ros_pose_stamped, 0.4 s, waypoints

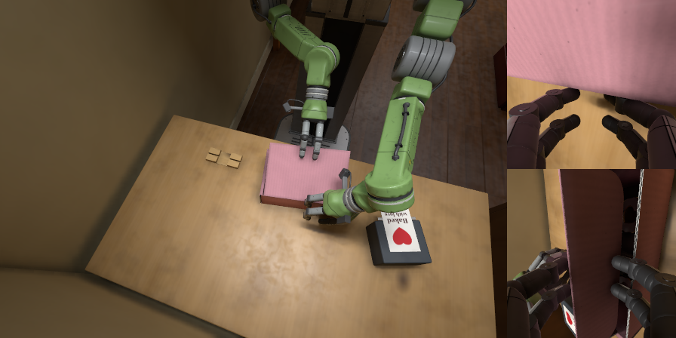R 444 -4 920, 78 11 -62, -61 -8 -79, 47, tips 18 -32 146, 18 31 147, -18 31 147, -18 -32 147. L 598 61 867, 6 -40 -91, -13 90 -41, 26, tips 19 21 146, 18 -21 147, -18 -21 147, -18 21 146. Base. Camera 821 -8 1561, -39 -19 -90, -31 95 -6
right_pose: {position: {x: 0.4435, y: -0.0044, z: 0.9205}, orientation: {x: -0.678, y: 0.590, z: -0.287, w: 0.331}}
right_gripper: {position: 0.0469}
right_thumb: {thumb_x: 0.0184, thumb_y: -0.0317, thumb_z: 0.1462}
right_index: {index_x: 0.0184, index_y: 0.0312, index_z: 0.1468}
right_middle: {middle_x: -0.0184, middle_y: 0.0312, middle_z: 0.1466}
right_ring: {ring_x: -0.0184, ring_y: -0.0318, ring_z: 0.1469}
left_pose: {position: {x: 0.5976, y: 0.0607, z: 0.8667}, orientation: {x: -0.071, y: 0.975, z: -0.208, w: 0.014}}
left_gripper: {position: 0.0259}
left_thumb: {thumb_x: 0.0186, thumb_y: 0.0209, thumb_z: 0.1465}
left_index: {index_x: 0.0184, index_y: -0.0210, index_z: 0.1466}
left_middle: {middle_x: -0.0184, middle_y: -0.0209, middle_z: 0.1466}
left_ring: {ring_x: -0.0184, ring_y: 0.0210, ring_z: 0.1464}
base: {forward: 0.0000, left: 0.0000, turn_left: 0.000}

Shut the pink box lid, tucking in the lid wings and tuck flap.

right_pose: {position: {x: 0.4378, y: -0.0063, z: 0.9105}, orientation: {x: -0.693, y: 0.608, z: -0.253, w: 0.292}}
right_gripper: {position: 0.0454}
right_thumb: {thumb_x: 0.0184, thumb_y: -0.0311, thumb_z: 0.1469}
right_index: {index_x: 0.0184, index_y: 0.0316, index_z: 0.1466}
right_middle: {middle_x: -0.0184, middle_y: 0.0319, middle_z: 0.1466}
right_ring: {ring_x: -0.0184, ring_y: -0.0310, ring_z: 0.1471}
left_pose: {position: {x: 0.5986, y: 0.0606, z: 0.8672}, orientation: {x: -0.078, y: 0.974, z: -0.212, w: 0.015}}
left_gripper: {position: 0.0261}
left_thumb: {thumb_x: 0.0187, thumb_y: 0.0204, thumb_z: 0.1461}
left_index: {index_x: 0.0184, index_y: -0.0217, index_z: 0.1463}
left_middle: {middle_x: -0.0184, middle_y: -0.0202, middle_z: 0.1463}
left_ring: {ring_x: -0.0184, ring_y: 0.0210, ring_z: 0.1462}
base: {forward: 0.0001, left: 0.0000, turn_left: 0.000}
